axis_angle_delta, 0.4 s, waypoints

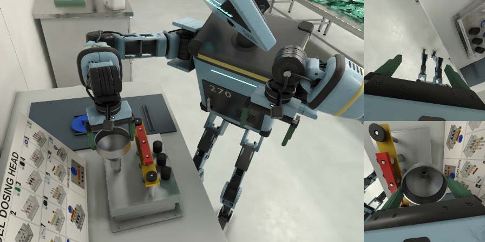R 558 -199 1026, 1 1 -100, 82 -57 0, 103. L 361 175 1122, -1 0 -100, 0 -100 0, 110. Base. Camera 964 227 1612, -67 -34 -65, -51 85 8

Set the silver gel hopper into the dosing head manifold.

right position: 0.0 0.1 -0.8; gripper: 9.4
left position: 0.0 0.0 0.0
base: 0.0 0.0 0.0
